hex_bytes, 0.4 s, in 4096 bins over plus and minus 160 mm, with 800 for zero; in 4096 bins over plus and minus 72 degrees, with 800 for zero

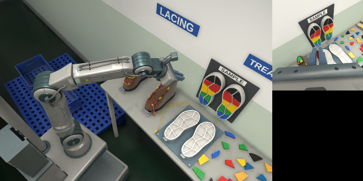R 188 629 556, 76 60 26, 24 11 -97, 7. Camera 1034, 0 79 61, 100 0 0

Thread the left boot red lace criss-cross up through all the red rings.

D3C8BB764827991887FFF
